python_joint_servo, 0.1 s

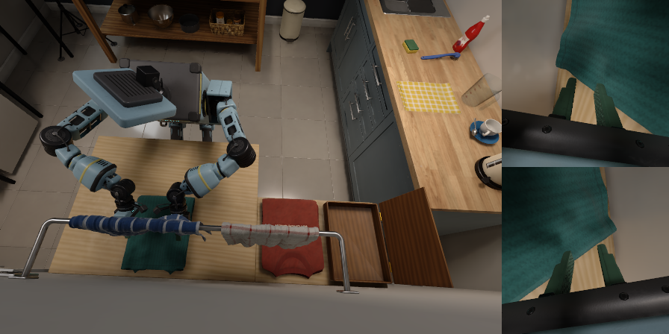R joints 141 22 -117 94 58 -58 -3, 680 -96 76, 71 2 -70, 70 1 71, 34. L joints 141 25 -116 96 57 -59 -4, 681 121 77, 71 1 -71, -71 -1 -71, 27. Torso joints 318. Base. Camera 815 402 1131, -42 1 -91, -5 100 4
right.servo_j([2.469, 0.385, -2.039, 1.649, 1.005, -1.008, -0.049])
right.gripper.move(0.034)
left.servo_j([2.460, 0.444, -2.023, 1.673, 0.994, -1.033, -0.068])
left.gripper.move(0.027)
torso.move(0.318)
base.move(0.000, 0.000, 0.000)

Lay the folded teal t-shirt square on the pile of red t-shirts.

right.servo_j([2.521, 0.414, -2.014, 1.751, 1.145, -1.079, -0.077])
right.gripper.move(0.040)
left.servo_j([2.521, 0.470, -2.014, 1.774, 1.140, -1.091, -0.088])
left.gripper.move(0.041)
